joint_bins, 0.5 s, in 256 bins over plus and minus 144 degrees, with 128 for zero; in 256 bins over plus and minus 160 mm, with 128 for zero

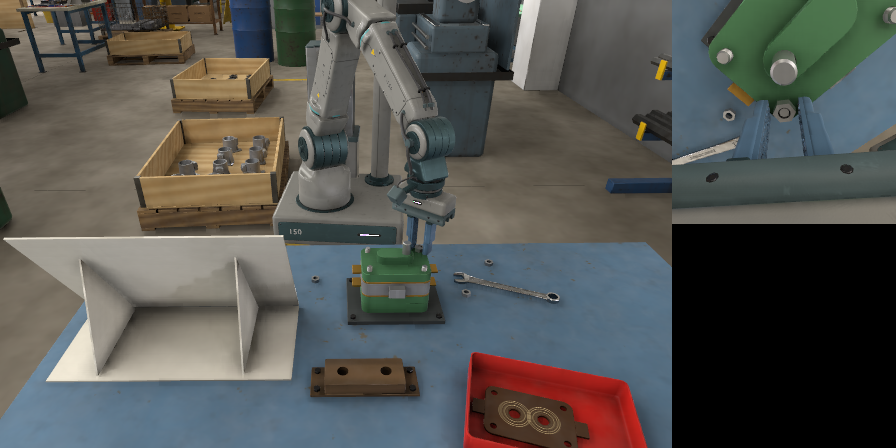R joints -31 17 2 112 -1 51 67, 432 242 120, 0 0 -100, -55 -83 0, 24. Torso joints 451. Base. Camera 1234 164 635, -86 -10 -51, -11 99 -1

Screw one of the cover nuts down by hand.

136 128 138 128 124 128 76 56 128 128 128 128
